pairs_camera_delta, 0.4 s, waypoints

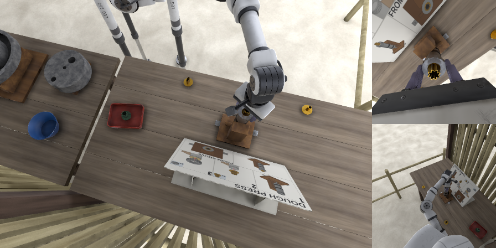R 202 -39 725, 5 28 96, -68 -69 24, 52. Base. Camera 901, -6 -28 -96

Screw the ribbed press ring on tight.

position x=+1 y=+1 z=+0 rotation rx=+1.6 ry=+9.8 rz=+31.8 grip=-10 | base forward=+0 left=+0 turn_left=+0.0
